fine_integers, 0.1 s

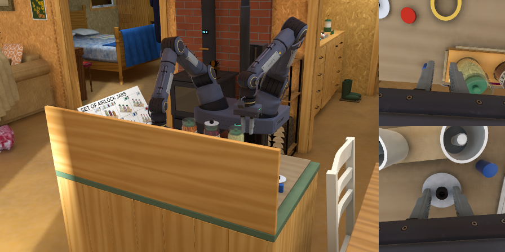R 539 -169 27, 0 -1 -100, 0 -100 1, 36. L 433 223 160, 0 0 -100, 1 -100 0, 25. Base. Camera 1903 857 783, -79 -50 -35, -52 85 -3
53948,-16895,2654,31363,67,-13,3638,43323,22344,16044,-31387,-115,-17,2509,0,0,0

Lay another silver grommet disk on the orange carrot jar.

53946,-16906,2679,31383,63,-17,38,43312,22332,16052,-31390,-115,-14,2509,25,12,4
